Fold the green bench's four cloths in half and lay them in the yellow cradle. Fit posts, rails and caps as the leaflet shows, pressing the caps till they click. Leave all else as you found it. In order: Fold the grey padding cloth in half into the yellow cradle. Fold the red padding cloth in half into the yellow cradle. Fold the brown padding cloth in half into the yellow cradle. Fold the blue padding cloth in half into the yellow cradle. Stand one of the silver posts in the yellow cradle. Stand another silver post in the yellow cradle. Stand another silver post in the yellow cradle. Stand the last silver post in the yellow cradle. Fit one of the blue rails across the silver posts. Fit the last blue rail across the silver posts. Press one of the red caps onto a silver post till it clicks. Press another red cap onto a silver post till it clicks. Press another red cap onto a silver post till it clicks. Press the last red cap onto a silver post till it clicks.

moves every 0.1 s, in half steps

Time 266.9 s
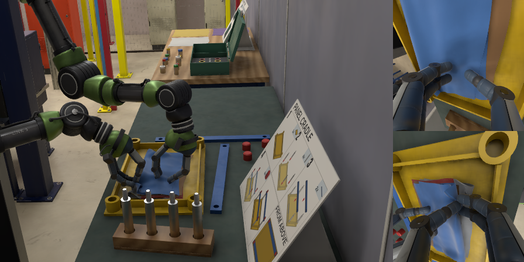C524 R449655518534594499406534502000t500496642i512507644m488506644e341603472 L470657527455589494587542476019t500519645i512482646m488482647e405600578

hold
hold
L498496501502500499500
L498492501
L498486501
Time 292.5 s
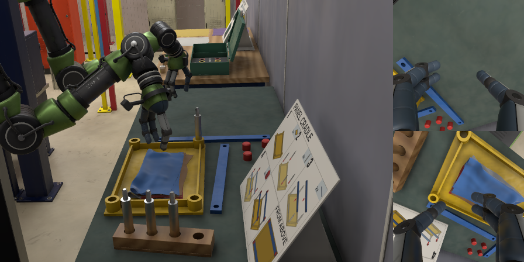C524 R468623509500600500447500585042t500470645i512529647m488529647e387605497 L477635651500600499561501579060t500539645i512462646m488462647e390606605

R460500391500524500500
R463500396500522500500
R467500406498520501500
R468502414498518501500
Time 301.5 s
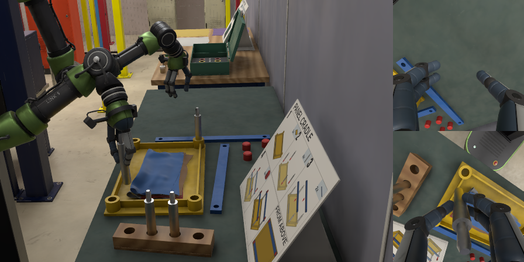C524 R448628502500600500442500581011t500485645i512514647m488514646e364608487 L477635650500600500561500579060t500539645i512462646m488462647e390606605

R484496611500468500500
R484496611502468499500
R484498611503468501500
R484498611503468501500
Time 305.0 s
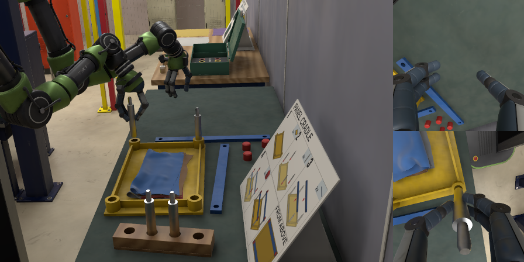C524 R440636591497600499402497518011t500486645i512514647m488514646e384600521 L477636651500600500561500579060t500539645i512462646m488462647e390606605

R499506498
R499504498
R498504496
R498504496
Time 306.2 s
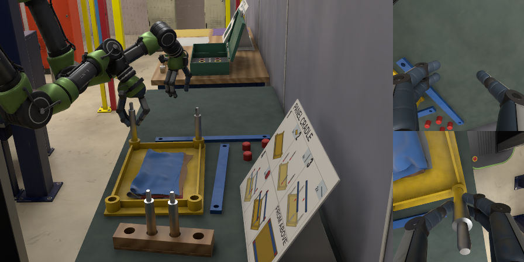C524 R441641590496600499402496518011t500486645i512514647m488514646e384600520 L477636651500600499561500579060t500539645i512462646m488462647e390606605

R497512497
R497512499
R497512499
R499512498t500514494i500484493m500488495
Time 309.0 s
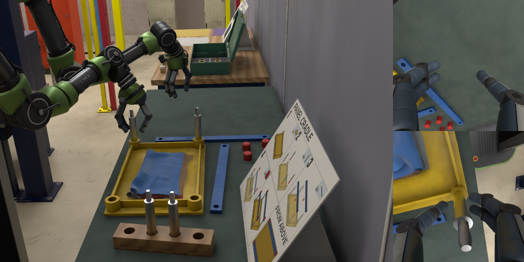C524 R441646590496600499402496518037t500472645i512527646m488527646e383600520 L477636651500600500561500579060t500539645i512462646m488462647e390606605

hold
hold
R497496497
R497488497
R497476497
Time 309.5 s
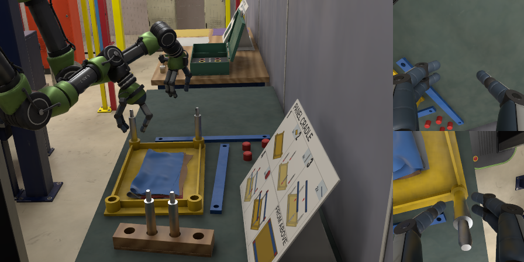C524 R441646590495600499402496518041t500470645i512529647m488529646e383600519 L477636651500600499561500579060t500539645i512462646m488462647e390606605

R497462499
R497452499
R497442499
R499434498
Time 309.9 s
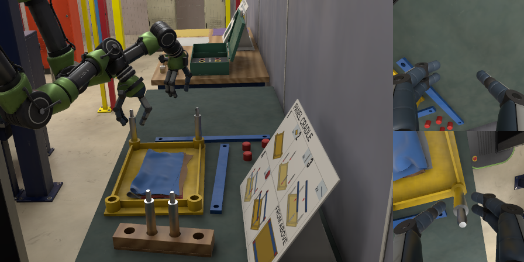C524 R441639590496600499402496518042t500470645i512529647m488529646e384600520 L477636651500600499561500579060t500539645i512462646m488462647e390606605

R499430498
R499430498
R497436499
R497446499
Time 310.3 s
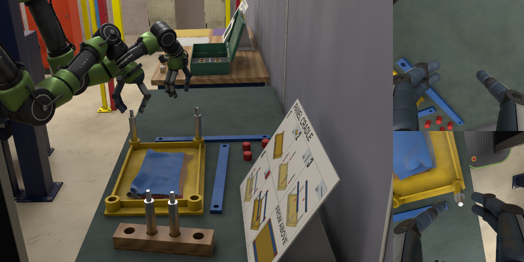C524 R441629591496600499402496518042t500470645i512529647m488529646e385599523 L477636651500600499561500579060t500539645i512462646m488462647e390606605

R497466497
hold
hold
hold
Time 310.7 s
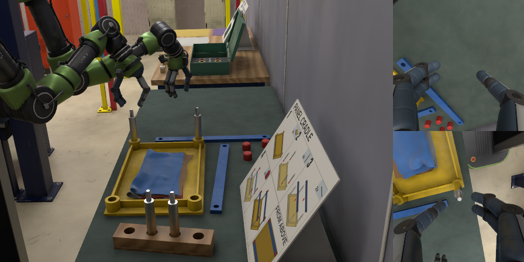C524 R441623590496600499402496518042t500470645i512529647m488529646e386598524 L477636651500600500561500579060t500539645i512462646m488462647e390606605

hold
R501498491499502498500
R503498481499504498500
R506498467501508497500
R509496455501512497500
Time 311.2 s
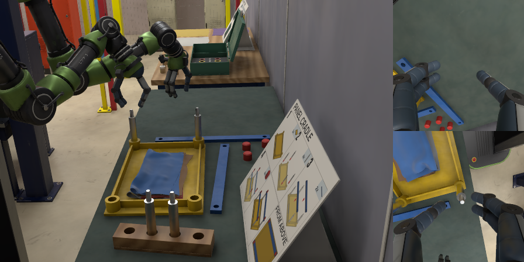C524 R442623587497600499402497521042t500470645i512529647m488529646e386599523 L477636651500600499561501579060t500539645i512462646m488462647e390606605

R513496444500516496500
R517496437500516496500
R519496431500518496500
R518498425500520496500
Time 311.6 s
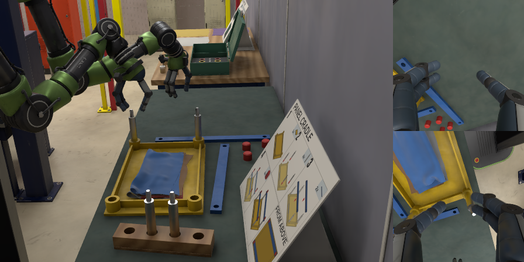C524 R445622577499600500405499530042t500470645i512529647m488529646e385601517 L477636651500600499561501579060t500539645i512462646m488462647e390606605

R519496422500520496500
R520498420499522498500
R525498416499522498500
R527498410500524500500
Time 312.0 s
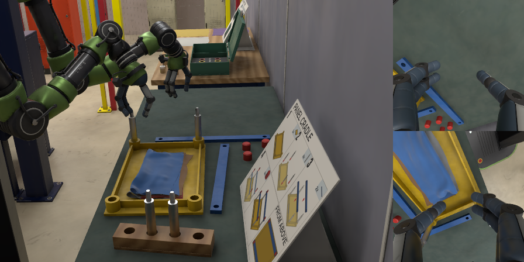C524 R449622564500600500409500542042t500470645i512529647m488529646e384603511 L477636651500600499561501579060t500539645i512462646m488462647e390606605

R529500403500526500500
R532500395500528500500
R535500388497530499500
R537498382497530499500
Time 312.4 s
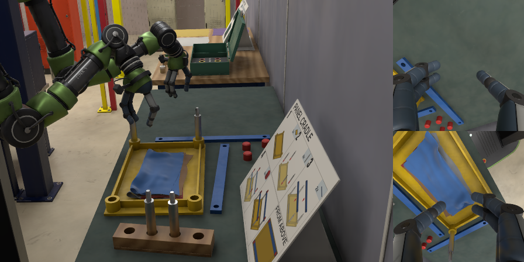C524 R455622546500600500417500556042t500470645i512529647m488529646e383605504 L477636651500600499561501579060t500539645i512462646m488462647e390606605

R540498379497532499500
R539500377500532500500
R540500374500534500500
R540500374500534500500
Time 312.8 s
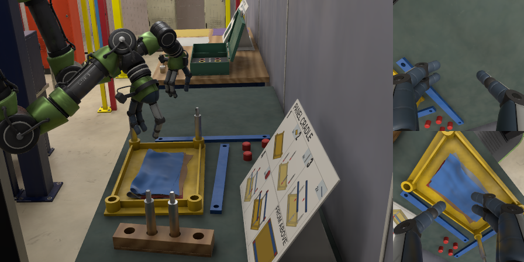C524 R462622526500600501429499571042t500470645i512529647m488529646e383606499 L477636651500600499561501579060t500539645i512462646m488462647e390606605

R540500374497534499500
R541500376497532499500
R538500380497530499500
R536500385497528499500
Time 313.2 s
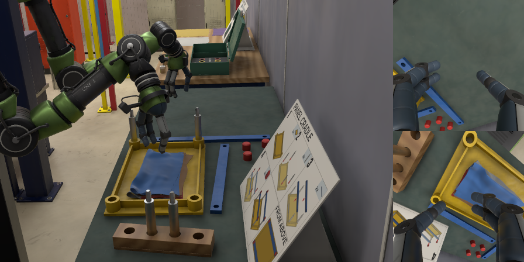C524 R469623505500600500444500583042t500470645i512529647m488529646e385605495 L477635651500600499561500579060t500539645i512462646m488462647e390606605

R533500393499526498500
R530500401499526498500
R525500409500522500500
R523500415498520501500
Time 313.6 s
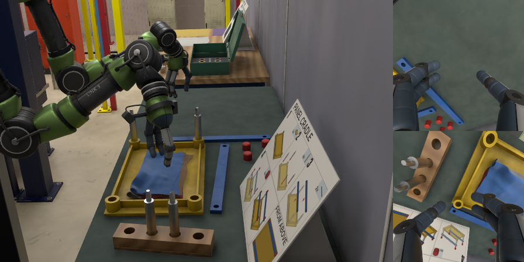C524 R474623489500600500456499590042t500470645i512529647m488529646e389605492 L477635651500600500561500579060t500539645i512462646m488462647e390606605

R520500420498518501500
R519500422497516499500
R518500425499516498500
R516502426499514498500
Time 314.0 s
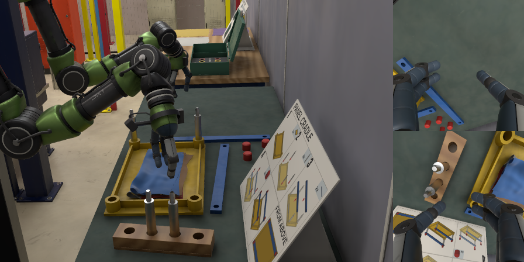C524 R477623476500600500465500594042t500470645i512529647m488529646e392604489 L477635651500600500561500579060t500539645i512462646m488462647e390606605

R516502430500514500500
R515502437500512500500
R512502447500512500500
R507504456499510498500
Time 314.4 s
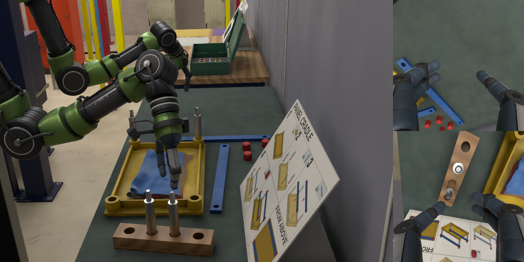C524 R480624466500600500472499596042t500470645i512529647m488529646e396603486 L477635650500600500561500579060t500539645i512462646m488462647e390606605

R504506468497510499500
R499506477497508499500
R498508486500508500500
R497512488500506500500
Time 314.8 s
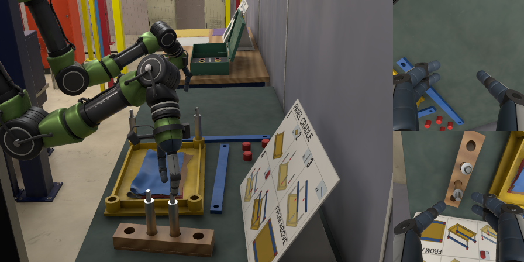C524 R480625462500600500477500597042t500470645i512529647m488529646e397602485 L477635650500600500561500579060t500539645i512462646m488462647e390606605

R499516492
R498520494500502500500
R498528496
R497536499
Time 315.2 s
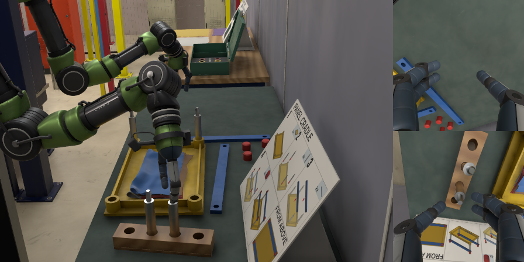C524 R480629461500600500478500598042t500470645i512529647m488529646e396603485 L477635650500600500561500579060t500539645i512462646m488462647e390606605

R497544499
R498548501
R498546501
R498544501
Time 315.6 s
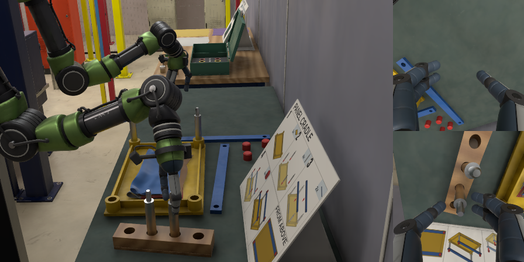C524 R480636461500600500478500598042t500470645i512529647m488529646e394603485 L477635650500600500561500579060t500539645i512462646m488462647e390606605

R497538499
R497534499
R497532499
R497530499
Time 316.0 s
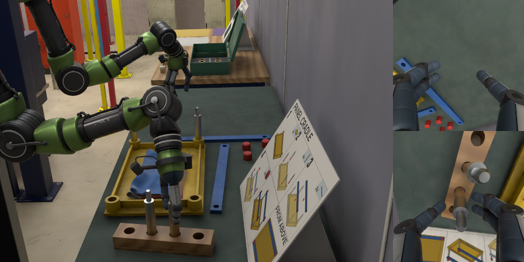C524 R480643461500600500478500598042t500470645i512529647m488529646e392604485 L477635650500600500561500579060t500539645i512462646m488462647e390606605

R497526499
R497522499
R498516501
R498510501
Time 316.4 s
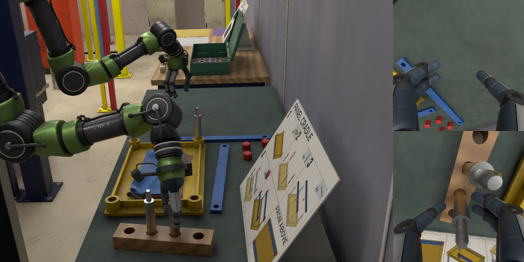C524 R480647461500600500478500598042t500470645i512529647m488529646e391604485 L477635650500600500561500579060t500539645i512462646m488462647e390606605

hold
R497502499
hold
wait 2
Rt500504500i500496500m500497500
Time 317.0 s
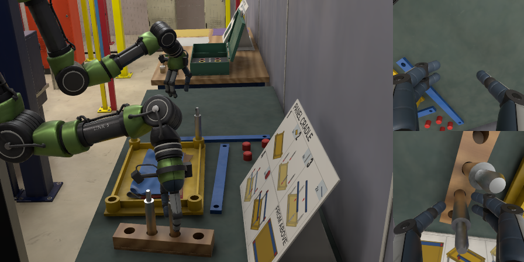C524 R480647461500600500478500598041t500470645i512529647m488529646e391604485 L477635650500600500561500579060t500539645i512462646m488462647e390606605

Rm500496500
Ri500496500
Rm500499500
Rt500506499i500495499m500496500
Rt500504500i500495500
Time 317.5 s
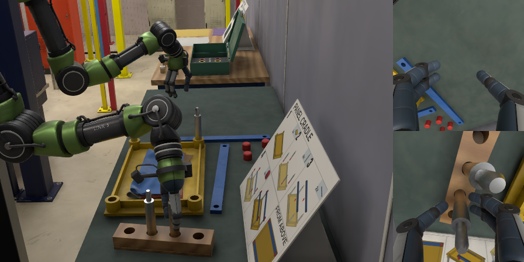C524 R480647461500600500478500598034t500474645i512525647m488526646e391604485 L477635650500600500561500579060t500539645i512462646m488462647e390606605

Rt500504500i500495500
Rt500503501i500496501m500496501
Rt500504500i500495500
Rt500504500i500495500m500496500
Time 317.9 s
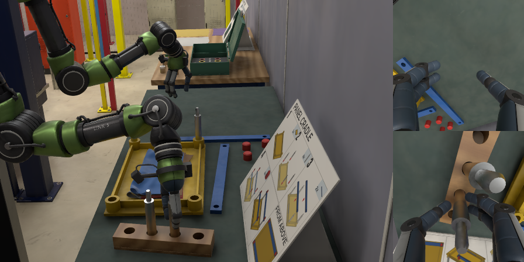C524 R480647461500600500478500598022t500480645i512518647m488521647e391604485 L477635650500600500561500579060t500539645i512462646m488462647e390606605

Rt500505500i500494500m500494500
Rt500504500i500495500
Rt500502500i500499500m500495500
Rt500499500m500497500
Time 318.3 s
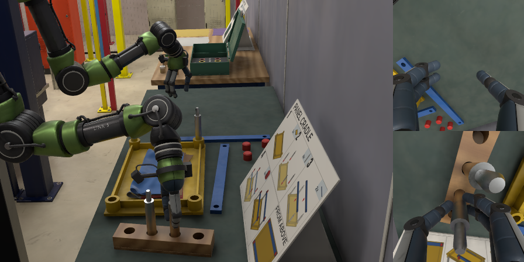C524 R480647461500600500478500598015t500483646i512515647m488516647e391604485 L477635650500600500561500579060t500539645i512462646m488462647e390606605

Rt500507497i500494497m500495498
Rt500513495i500489496m500492497
hold
Rt500511496m500492497
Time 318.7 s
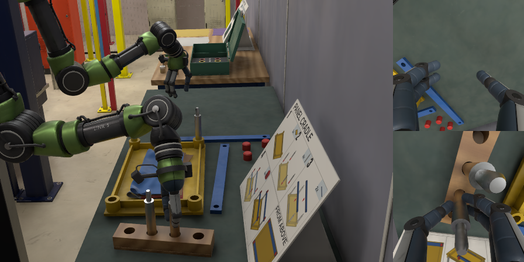C524 R480647461500600500478500598012t500485645i512514647m488515647e391604485 L477635650500600500561500579060t500539645i512462646m488462647e390606605

hold
hold
R498496501
R498494501
R498488501
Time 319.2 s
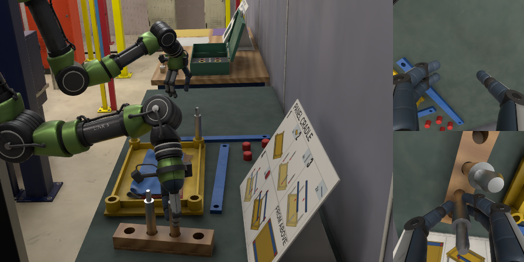C524 R480647461500600500478500598012t500485645i512514647m488515647e391604485 L477635650500600500561500579060t500539645i512462646m488462647e390606605

R497484499
R497480499
R497476499
R498472501499502498500i500490496m500491496
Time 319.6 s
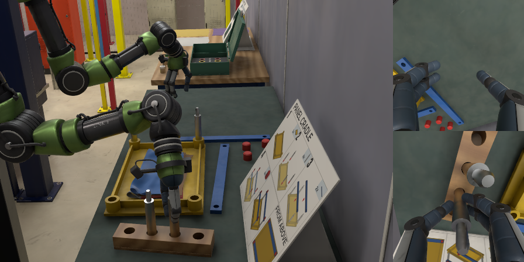C524 R480644461500600500478500598012t500485645i512514647m488515647e392604485 L477635650500600500561500579060t500539645i512462646m488462647e390606605

R498470501t500513495i500489496m500490496
R498466501t500514494i500487495m500489495
R498462501500500500500t500515494m500488495
R498460501
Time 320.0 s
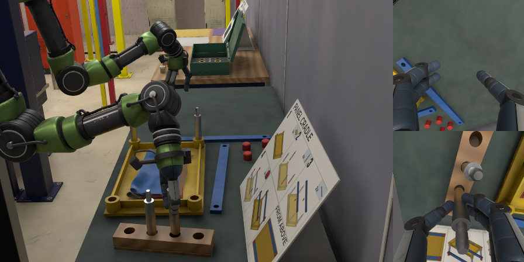C524 R480639461500600500479501598012t500485645i512514647m488515646e392604485 L477635650500600500561500579060t500539645i512462646m488462647e390606605

R499462503
R503468512500498500500
R506472524500496500500
R510478539500494500500
